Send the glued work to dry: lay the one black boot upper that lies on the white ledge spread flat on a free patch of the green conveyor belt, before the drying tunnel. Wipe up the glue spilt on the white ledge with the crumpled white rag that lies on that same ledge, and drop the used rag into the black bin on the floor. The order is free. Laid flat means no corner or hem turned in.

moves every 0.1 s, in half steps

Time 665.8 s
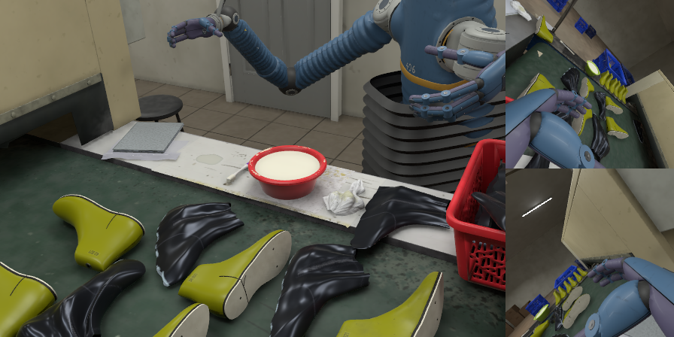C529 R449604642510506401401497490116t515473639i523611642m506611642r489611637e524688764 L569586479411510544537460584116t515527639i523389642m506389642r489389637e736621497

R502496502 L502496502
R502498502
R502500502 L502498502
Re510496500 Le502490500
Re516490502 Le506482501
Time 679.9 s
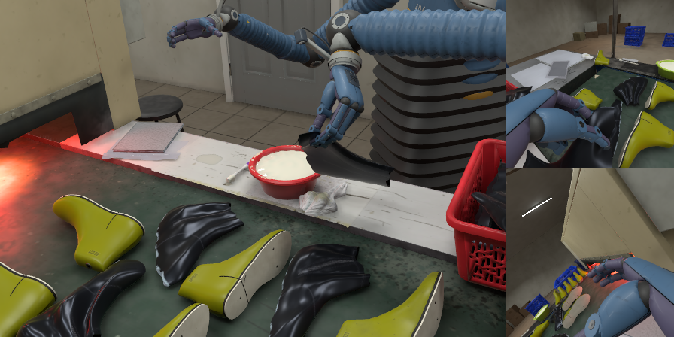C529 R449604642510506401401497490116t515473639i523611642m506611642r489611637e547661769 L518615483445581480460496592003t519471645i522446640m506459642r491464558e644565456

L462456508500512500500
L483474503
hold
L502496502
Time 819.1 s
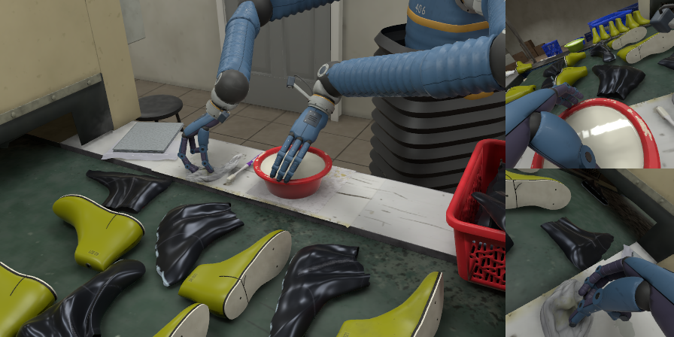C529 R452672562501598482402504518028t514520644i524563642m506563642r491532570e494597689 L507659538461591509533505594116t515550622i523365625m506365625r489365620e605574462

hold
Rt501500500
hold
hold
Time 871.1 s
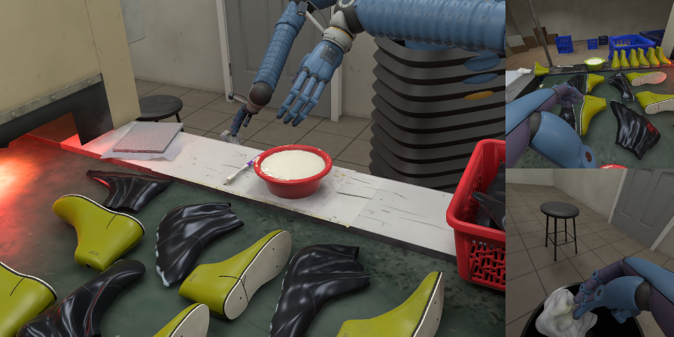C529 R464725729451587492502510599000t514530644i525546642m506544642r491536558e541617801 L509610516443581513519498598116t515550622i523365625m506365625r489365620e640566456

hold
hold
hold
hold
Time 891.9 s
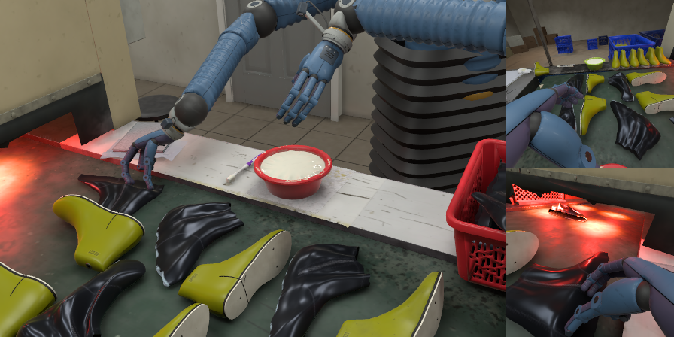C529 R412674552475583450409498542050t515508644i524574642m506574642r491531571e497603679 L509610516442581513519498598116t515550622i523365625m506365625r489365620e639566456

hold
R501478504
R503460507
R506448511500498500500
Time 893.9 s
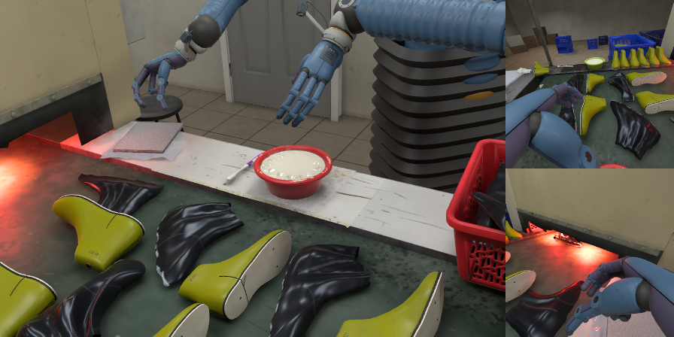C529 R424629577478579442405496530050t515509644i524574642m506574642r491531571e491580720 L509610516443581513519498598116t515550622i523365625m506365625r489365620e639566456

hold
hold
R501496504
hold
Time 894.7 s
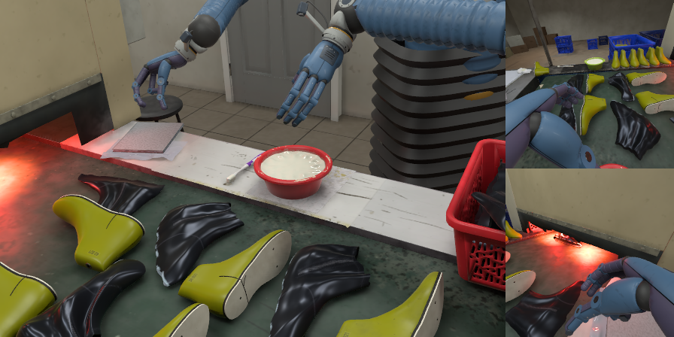C529 R423629577478579442405496530050t515509644i524574642m506574642r491531571e491580720 L509610516442581513519498598116t515550622i523365625m506365625r489365620e639566456

hold
hold
hold
hold
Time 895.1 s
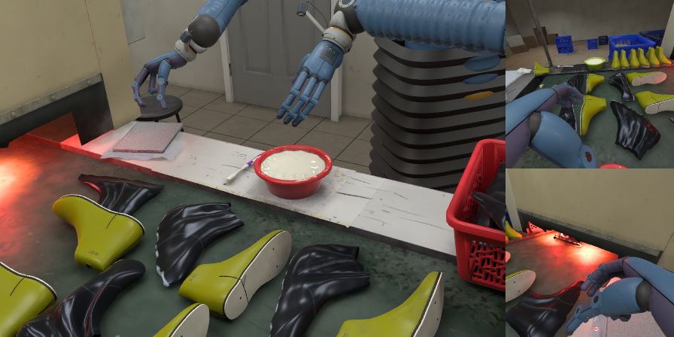C529 R423629577478579442405496530050t515509644i524574642m506574642r491531571e491580720 L509610516442581513519498598116t515550622i523365625m506365625r489365620e639566456

hold
hold
hold
hold
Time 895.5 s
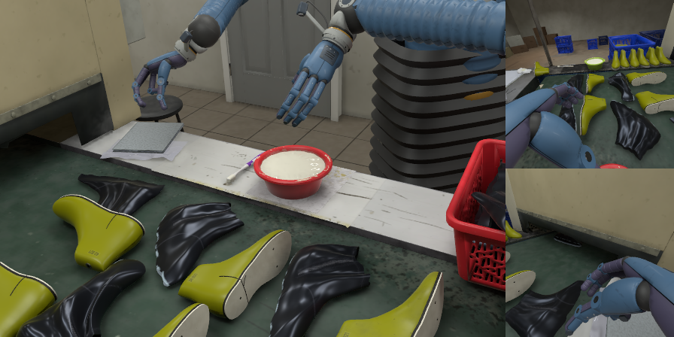C529 R423629577478579442405496530050t515509644i524574642m506574642r491531571e491580720 L509610516442581513519498598116t515550622i523365625m506365625r489365620e639566456

hold
hold
hold
hold
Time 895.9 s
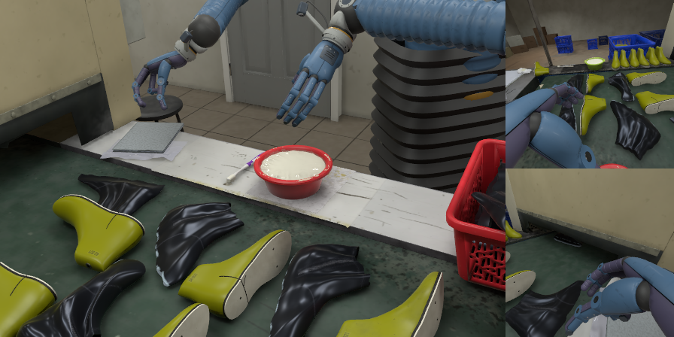C529 R423629577478579442405496530050t515509644i524574642m506574642r491531571e491580720 L509610516442581513519498598116t515550622i523365625m506365625r489365620e639566456

hold
hold
hold
hold
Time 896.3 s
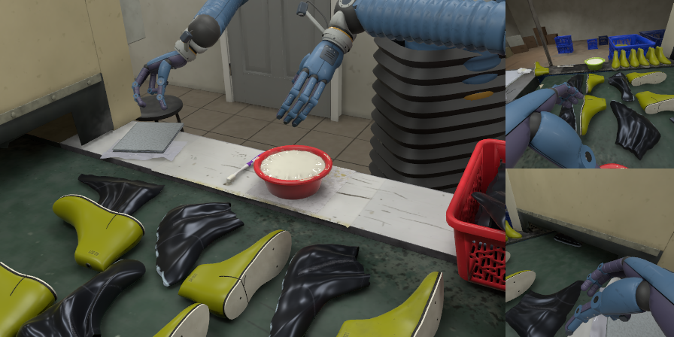C529 R423629577478579442405496530050t515509644i524574642m506574642r491531571e491580720 L509610516442581513519498598116t515550622i523365625m506365625r489365620e639566456

hold
hold
hold
hold
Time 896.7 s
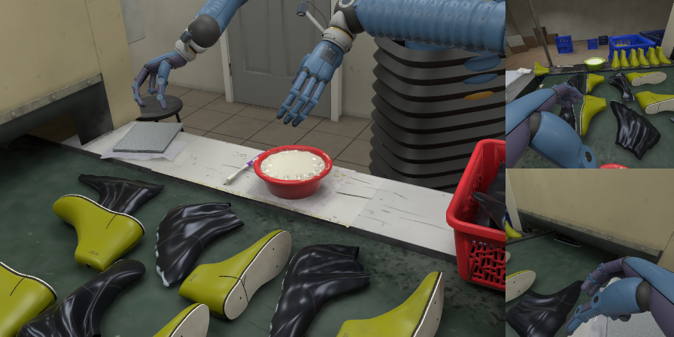C529 R423629577478579442405496530050t515509644i524574642m506574642r491531571e491580720 L509610516442581513519498598116t515550622i523365625m506365625r489365620e639566456

hold
hold
hold
hold
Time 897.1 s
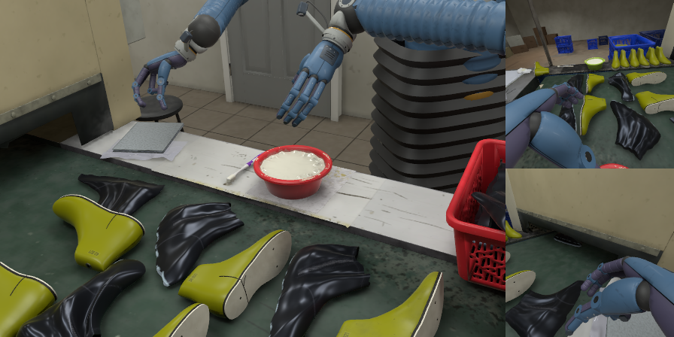C529 R423629577478579442405496530050t515509644i524574642m506574642r491531571e491580720 L509610516442581513519498598116t515550622i523365625m506365625r489365620e639566456

done
